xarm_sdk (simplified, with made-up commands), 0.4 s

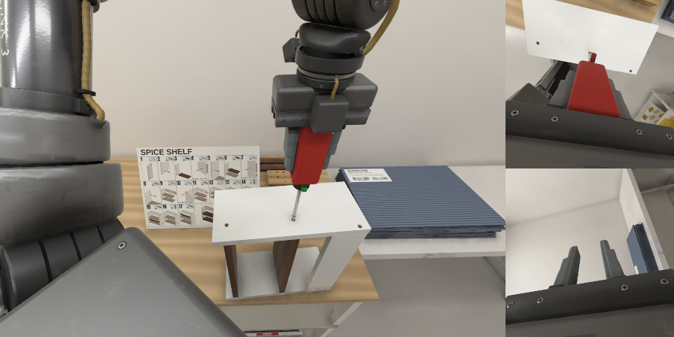R 248 -610 320, 99 -15 0, 0 0 -100, 32. L 361 139 489, 1 0 -100, 66 -75 1, 42. Base. Head 38 42. Camera 114 51 696, 59 46 -67, 61 -79 0
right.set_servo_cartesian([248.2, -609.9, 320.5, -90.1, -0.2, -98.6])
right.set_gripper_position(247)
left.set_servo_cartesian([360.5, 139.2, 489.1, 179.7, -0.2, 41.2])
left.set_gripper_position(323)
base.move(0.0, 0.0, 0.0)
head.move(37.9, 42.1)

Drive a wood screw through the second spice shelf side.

right.set_servo_cartesian([249.4, -609.9, 320.2, -90.1, -0.2, -98.6])
left.set_servo_cartesian([361.5, 140.0, 477.0, 179.6, 0.5, 40.7])
left.set_gripper_position(248)
base.move(-0.1, 0.0, 0.0)
